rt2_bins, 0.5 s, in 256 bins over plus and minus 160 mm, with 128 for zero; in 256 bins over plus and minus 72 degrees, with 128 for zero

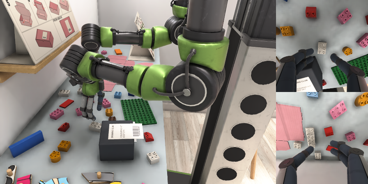R 480 -155 854, 19 3 -98, -26 96 -2, 43, tips 0 -31 145, 12 29 147, -12 29 147. L 365 47 834, 0 0 -100, -14 -99 0, 44, tips 0 31 146, 12 -30 147, -12 -30 147. Base. Camera 103 622 1281, 15 -85 -50, -98 -20 3

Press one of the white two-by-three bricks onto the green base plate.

0 195 125 108 137 105 119 167 128 128 128 128 128 128 128 128 128 129 128 124 128 128 128 165 128 128 128 128 128 128 128 128 128 128 128 128
